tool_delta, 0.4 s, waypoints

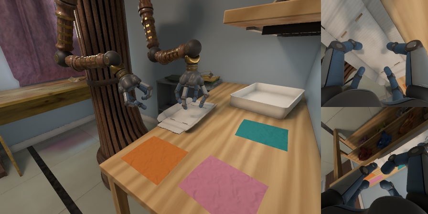R -96 297 704, 52 82 -23, 75 -57 -33, 15, tips 0 0 179, 34 0 132, 0 35 132, -34 0 132. L 154 310 765, 0 100 0, 83 0 -56, 101, tips 0 60 179, 60 0 179, 0 -60 179, -60 0 179. Base. Camera 1178, -1 40 92, 100 4 0

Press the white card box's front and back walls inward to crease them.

R500500500500500500501t500500500i500500500m500500500r500500500 L501500502500500509501t500500500i500500500m500500500r500500500 B500500500
